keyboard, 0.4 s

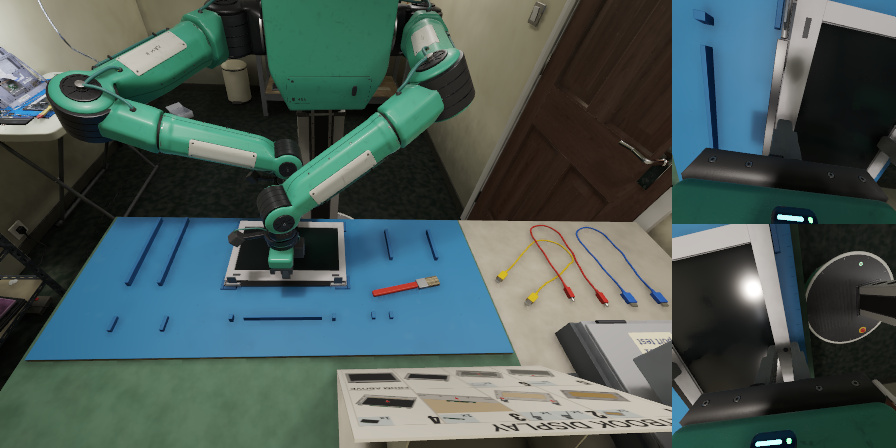R -94 611 582, 0 100 0, -2 0 100, 20. L -90 608 410, 0 100 -1, -3 1 100, 0. Base. Camera 640, 3 72 69, 100 -5 0

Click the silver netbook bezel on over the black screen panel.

R> f5 x20 L> f8 w1
